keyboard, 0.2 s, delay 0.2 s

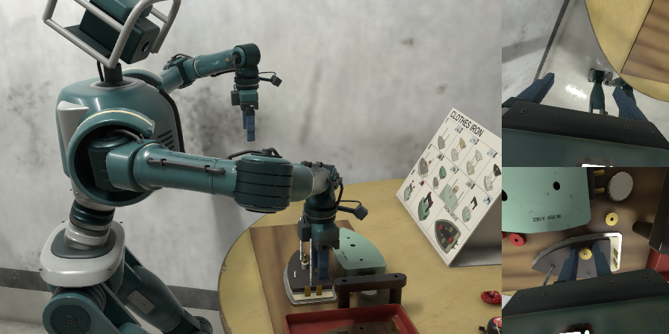R 126 638 1080, 0 100 0, 20 0 -98, 28. L -22 459 1538, 0 100 1, 10 1 -99, 110. Base. Camera 1467, -1 35 94, 100 4 0

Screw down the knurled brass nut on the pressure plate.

R> q23
